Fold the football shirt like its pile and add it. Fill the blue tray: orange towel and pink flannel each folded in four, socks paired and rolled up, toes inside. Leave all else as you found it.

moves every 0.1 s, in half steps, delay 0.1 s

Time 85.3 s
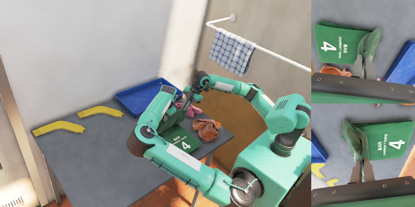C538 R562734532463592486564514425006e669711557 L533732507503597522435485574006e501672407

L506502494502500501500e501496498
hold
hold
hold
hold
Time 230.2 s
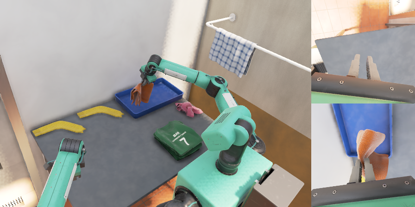C538 R498723577474591533557543429008e600686530 L430737412489598513465484592017e438692311

B501498500
B504489500
B509475500
L508496507499500502500 B515462500
R508504509499500502500 B518453499
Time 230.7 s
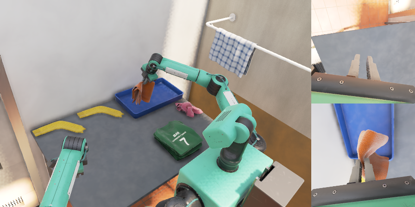C538 R501722583474590534557543430008e603686534 L433737418489598514465483592017e440691316

B518452499
B516458499
B512469499
B506483500
hold
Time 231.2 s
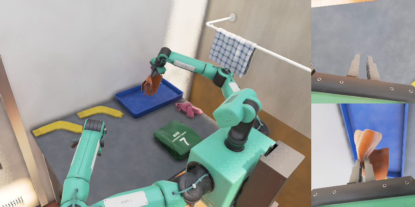C538 R514724606473591533556542429008e616686557 L445737441488598513466484593017e453692339

hold
B500499499
B501497500
B502496500
B502495500
